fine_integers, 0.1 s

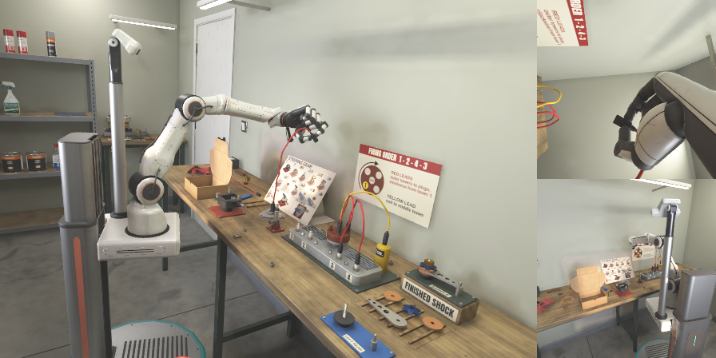R 703 -81 479, -11 -92 -38, 78 -31 55, 3, tips 25 48 154, 26 81 156, 9 64 89, -14 62 79, -31 60 72. Base. Camera 169 -1362 681, 26 93 -27, 97 -25 8
70269,-8069,47927,18542,8087,-6843,337,2479,4773,15442,2572,8100,15630,906,6380,8864,-1410,6158,7913,-3111,5972,7186,0,0,0

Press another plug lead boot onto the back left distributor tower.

70251,-8077,47943,18541,8094,-6852,0,2486,5560,15146,2672,7297,15229,904,6378,8873,-1428,6194,7860,-3124,6037,7127,-3,2,0
